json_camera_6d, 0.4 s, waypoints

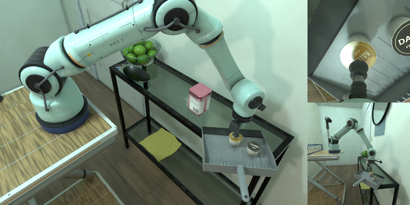R 311 123 888, 4 74 68, 66 49 -57, 40. Camera 1551, -4 -74 -68
{"arm": {"position": [0.311, 0.123, 0.888], "rotation": [0.751, -0.468, 0.467, 0.659, 0.489, -0.571], "gripper": 0.040}}

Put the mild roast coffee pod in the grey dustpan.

{"arm": {"position": [0.287, 0.075, 0.821], "rotation": [0.750, -0.471, 0.465, 0.661, 0.486, -0.572], "gripper": 0.040}}
